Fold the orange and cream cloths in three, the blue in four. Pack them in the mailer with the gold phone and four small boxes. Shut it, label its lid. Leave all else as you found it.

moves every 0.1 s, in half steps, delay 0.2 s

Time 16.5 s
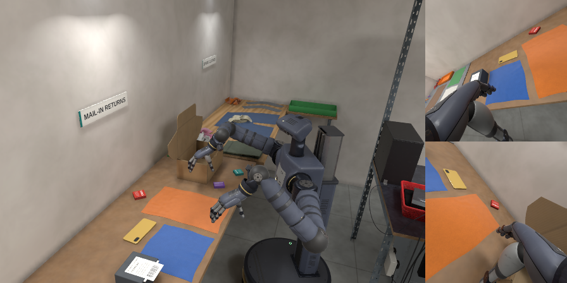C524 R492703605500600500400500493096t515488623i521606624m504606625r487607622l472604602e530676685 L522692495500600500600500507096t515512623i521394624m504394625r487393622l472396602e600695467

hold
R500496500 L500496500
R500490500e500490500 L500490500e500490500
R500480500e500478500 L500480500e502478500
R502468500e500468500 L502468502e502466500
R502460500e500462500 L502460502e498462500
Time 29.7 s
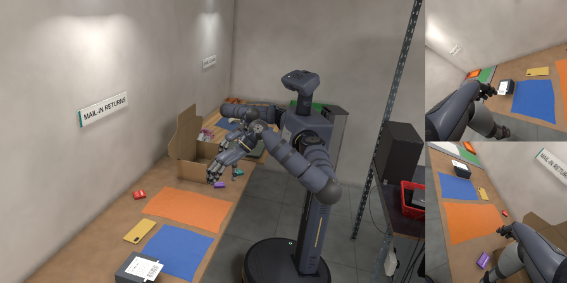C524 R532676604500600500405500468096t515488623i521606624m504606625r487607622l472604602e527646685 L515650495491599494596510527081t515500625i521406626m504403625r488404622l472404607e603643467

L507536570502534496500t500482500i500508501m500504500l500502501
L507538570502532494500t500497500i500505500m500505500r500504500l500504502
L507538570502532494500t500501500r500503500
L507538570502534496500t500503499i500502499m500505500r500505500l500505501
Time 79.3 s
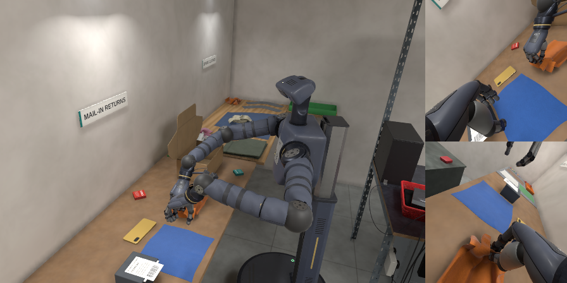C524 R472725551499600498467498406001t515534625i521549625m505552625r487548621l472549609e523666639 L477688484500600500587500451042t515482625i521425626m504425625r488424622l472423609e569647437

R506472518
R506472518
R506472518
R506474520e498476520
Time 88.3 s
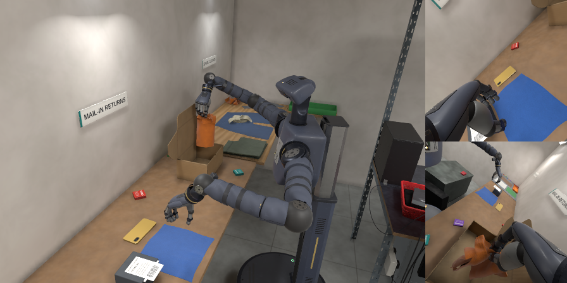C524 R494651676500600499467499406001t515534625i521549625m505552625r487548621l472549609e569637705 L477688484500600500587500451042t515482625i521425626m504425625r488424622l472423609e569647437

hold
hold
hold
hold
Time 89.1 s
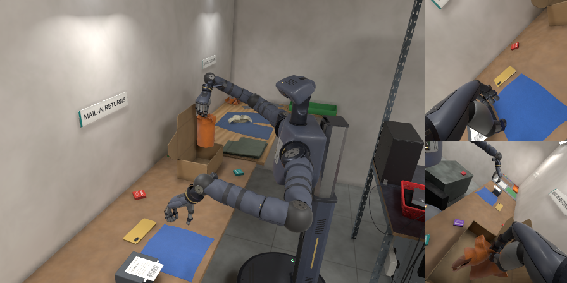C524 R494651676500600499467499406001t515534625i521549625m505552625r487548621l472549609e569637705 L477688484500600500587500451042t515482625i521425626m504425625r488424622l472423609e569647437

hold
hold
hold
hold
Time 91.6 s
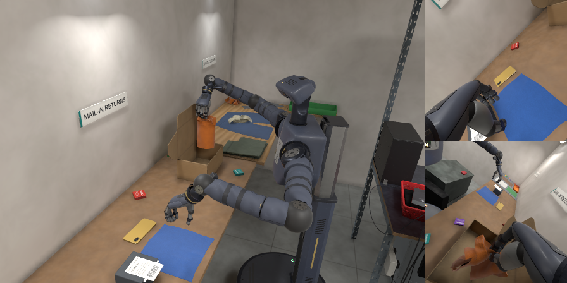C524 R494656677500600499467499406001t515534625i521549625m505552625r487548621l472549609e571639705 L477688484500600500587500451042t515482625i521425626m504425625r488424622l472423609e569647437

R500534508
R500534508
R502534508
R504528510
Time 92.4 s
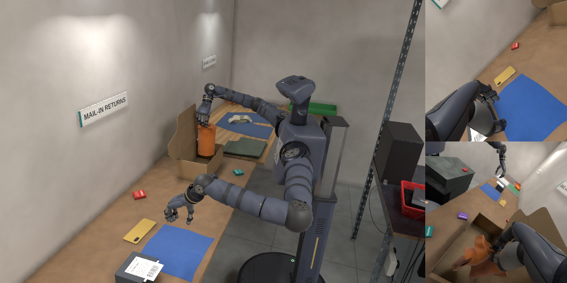C524 R495669680500600499467499406001t515534625i521549625m505552625r487548621l472549609e574643707 L477688484500600500587500451042t515482625i521425626m504425625r488424622l472423609e569647437

R504522512
R504522512
R504522512
R504522512
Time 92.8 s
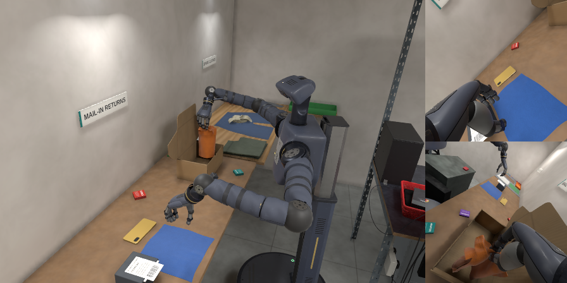C524 R496674683500600499467499406001t515534625i521549625m505552625r487548621l472549609e577645708 L477688484500600500587500451042t515482625i521425626m504425625r488424622l472423609e569647437

R504522512
R504522512
R504522512
R504524512
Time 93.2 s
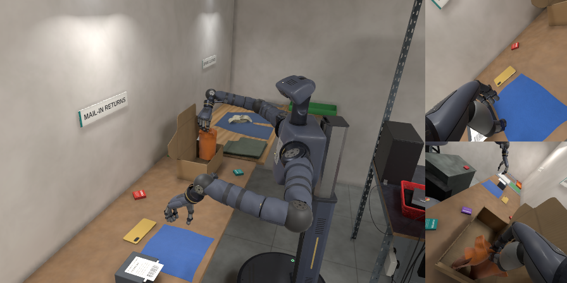C524 R497679686500600499467499406001t515534625i521549625m505552625r487548621l472549609e578646708 L477688484500600500587500451042t515482625i521425626m504425625r488424622l472423609e569647437

R504522510
R502518506
R500516502e506494502
R500516500e504498500
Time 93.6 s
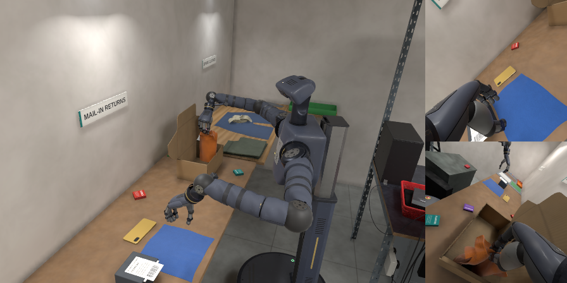C524 R498684688500600499467499406001t515534625i521549625m505552625r487548621l472549609e580647708 L477688484500600500587500451042t515482625i521425626m504425625r488424621l472423609e569647437

R500514500e500504500
R500516500e502506500
R500514500e500504500
R498510494e500502500
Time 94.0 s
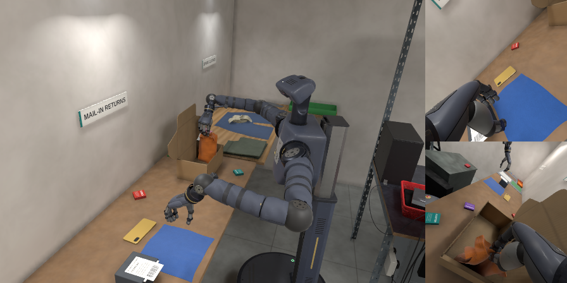C524 R498688688500600499467499406001t515534625i521549625m505552625r487548621l472549609e580647709 L478689484500600500587500451042t515482625i521425626m504425625r488424621l472423609e569646437

R496508486e500498500
R496508482e498504498
R496508482e494506498
R496510484e496504498
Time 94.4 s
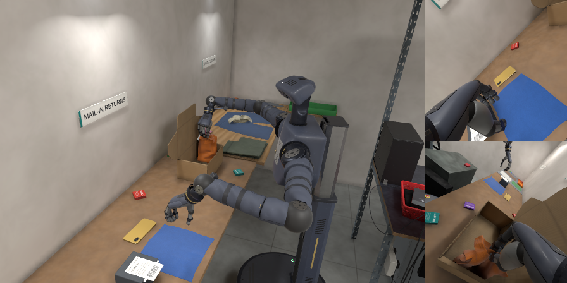C524 R497690686500600499467499406001t515534625i521549625m505552625r487548621l472549609e579648708 L477688484500600500587500451042t515482625i521425626m504425625r488424622l472423609e569647437

R494508484e496504498
R494508484e496498500
R494508482e496502498
R494506484e496504498
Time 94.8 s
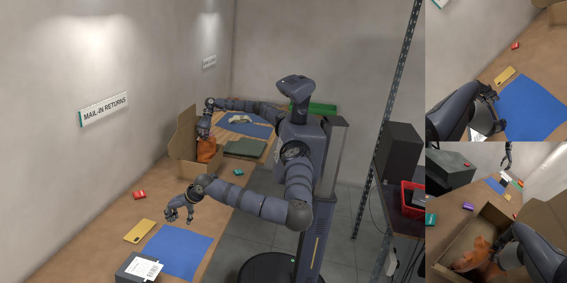C524 R496691683500600499467499406001t515534625i521549625m505552625r487548621l472549609e579649708 L477688484500600500587500451042t515482625i521425626m504425625r488424622l472423609e569646437

R496508484
R496512484
R494514482
R494514482
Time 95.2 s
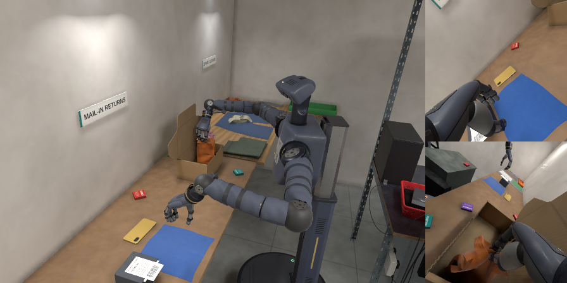C524 R495694679500600499467499406001t515534625i521549625m505552625r487548621l472549609e577649708 L478688484500600500587500451042t515482625i521425626m504425625r488424621l472423609e569647437

R494514482
R496514482
R496514482
R494514484
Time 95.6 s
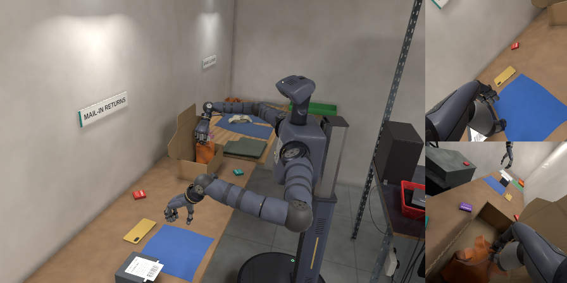C524 R493696675500600499467499406001t515534625i521549625m505552625r487548621l472549609e576650707 L477688484500600500587500451042t515482625i521425626m504425625r488424621l472423609e569647437

R494514484
R494514482500500502500
R496514482
R498508490
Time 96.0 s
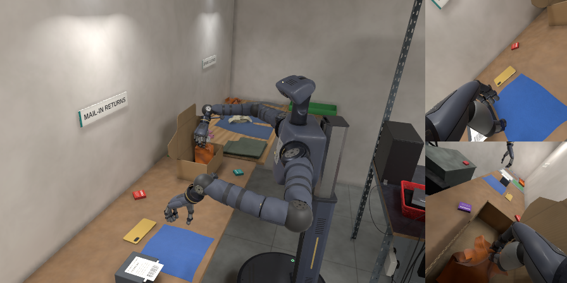C524 R492700672500600499467499406001t515534625i521549625m505552625r487548621l472549609e575651707 L477688484500600500587500451042t515482625i521425626m504425625r488424621l472423609e569647437

hold
R500500500
hold
hold
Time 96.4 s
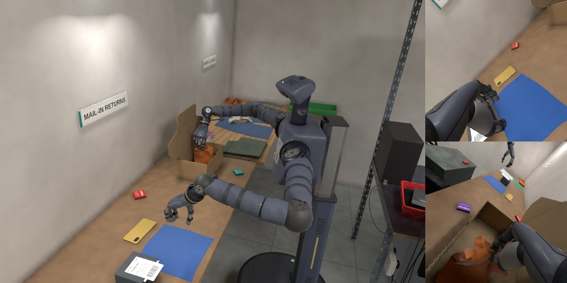C524 R491701670499600499467499406001t515534625i521549625m505552625r487548621l472549609e574652706 L477688484500600500587500451042t515482625i521425626m504425625r488424622l472423609e569647437

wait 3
R498508496
R496516490
R496520486
R494518486
R496518488
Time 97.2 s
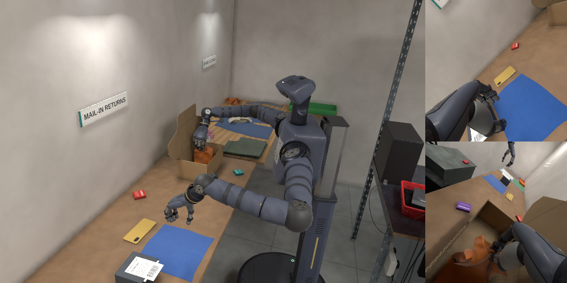C524 R491703668499600499467499406001t515534625i521549625m505552625r487548621l472549609e573653706 L477688484500600500587500451042t515482625i521425626m504425625r488424622l472423609e569647437

R496518488
R496518488
R496518488
R496518488
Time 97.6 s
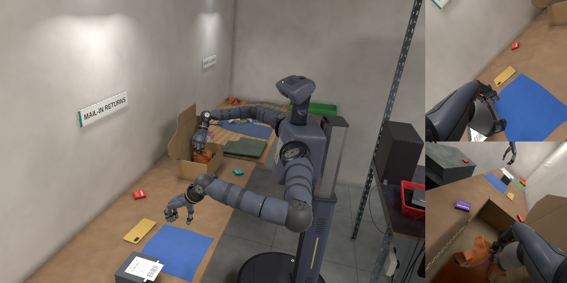C524 R490707666499600499467499406001t515534625i521549625m505552625r487548621l472549609e572654705 L477688484500600500587500451042t515482625i521425626m504425625r488424622l472423609e569647437

R496520486
R496520488
R496518488
R494518486e492500496
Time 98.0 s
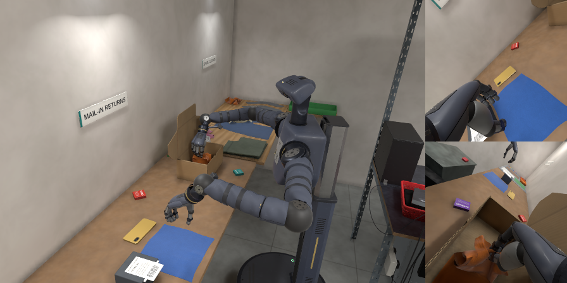C524 R489712663499600499467499406001t515534625i521549625m505552625r487548621l472549609e570656704 L477688484500600500587500451042t515482625i521425626m504425625r488424622l472423609e569647437

R494518486
R496516486
R496518486
R496518486
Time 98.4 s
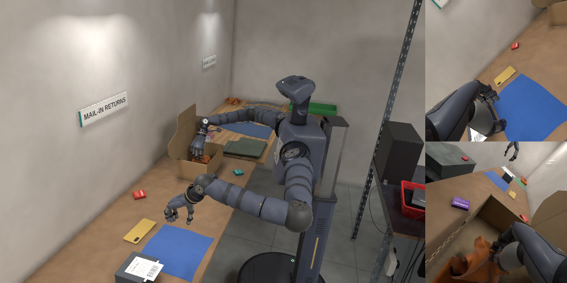C524 R487716660499600499467499406001t515534625i521549625m505552625r487548621l472549609e568657703 L477688484500600500587500451042t515482625i521425626m504425625r488424622l472423609e569647437

R496518486
R496518486
R494518486
R494518486
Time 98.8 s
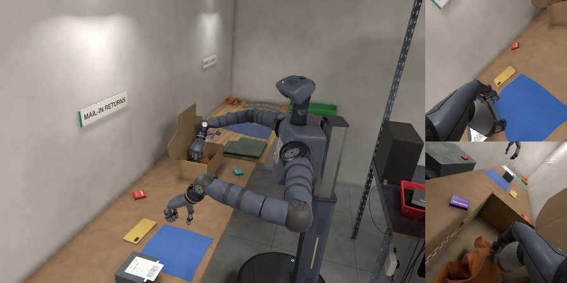C524 R487720657499600499467499406001t515534625i521549625m505552625r487548621l472549609e567658702 L477688484500600500587500451042t515482625i521425626m504425625r488424622l472423609e569647437

R496518486
R496516488
R498514488498500500500
R498514490
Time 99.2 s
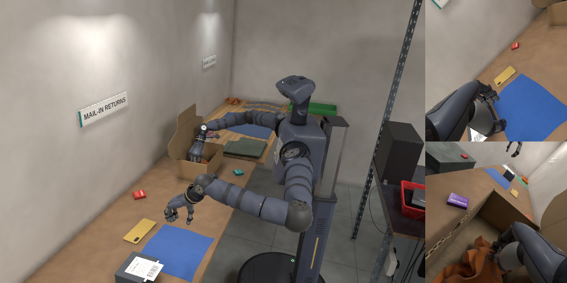C524 R485724654499600499467499406001t515534625i521549625m505551625r487548621l472549609e564661700 L477688484500600500587500451042t515482625i521425626m504425625r488424622l472423609e569647437

R498514492
R496512492
R496514490
R498514490
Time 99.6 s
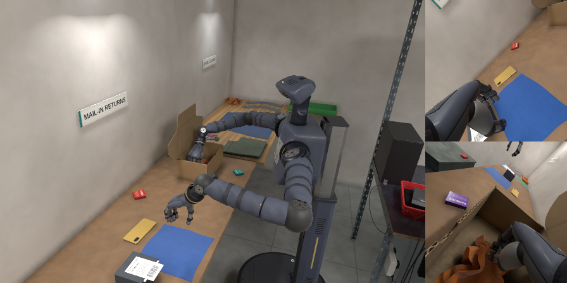C524 R485727652499600498467498406001t515534625i521549625m505551625r487548621l472549609e563663699 L477688484500600500587500451042t515482625i521425626m504425625r488424622l472423609e569647437

R498512492
R498508496
hold
hold
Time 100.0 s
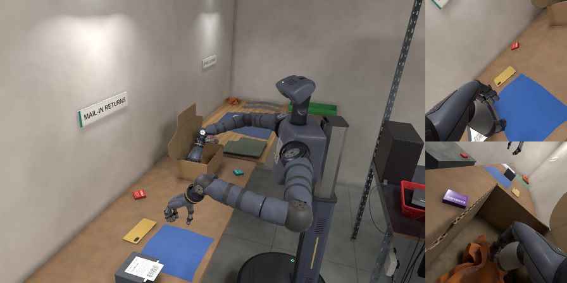C524 R484729650499600498467498406001t515534625i521549625m505551625r487548621l472549609e562664699 L477688484500600500587500451042t515482625i521425626m504425625r488424622l472423609e569647437

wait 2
R500500500
R500502500
hold
R500502500
R500502500
hold
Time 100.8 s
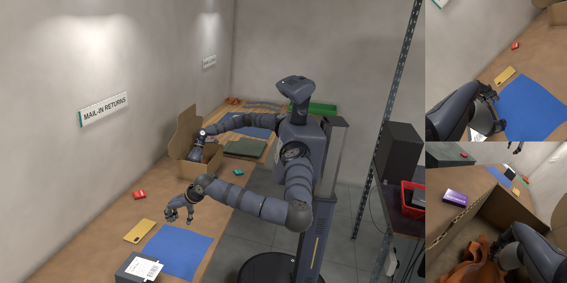C524 R484730650499600498467498406001t515534625i521550625m505552625r487548621l472549609e562664698 L477688484500600500587500451042t515482625i521425626m504425625r488424622l472423609e569647437

R500502500
hold
R500502500
hold
R502502500
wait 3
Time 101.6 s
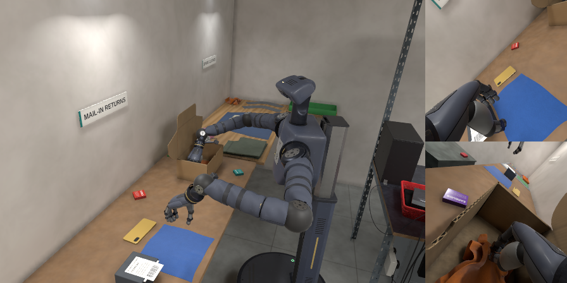C524 R484730650499600498467498406001t515534625i521550625m505552625r487548621l472549609e562664698 L477688484500600500587500451042t515482625i521425626m504425625r488424622l472423609e569647437

R498502496
R498504494
R496504492
R496502490
hold
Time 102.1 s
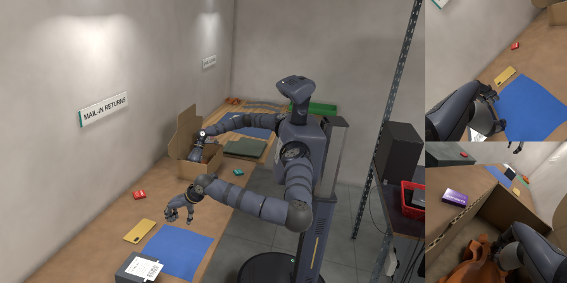C524 R484731649499600498467498406001t515534625i521550625m505551625r487548621l472549609e561665698 L478688484500600500587500451042t515482625i521425626m504425625r488424621l472423609e569647437

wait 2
R500502500
R500504500
hold
R500504500
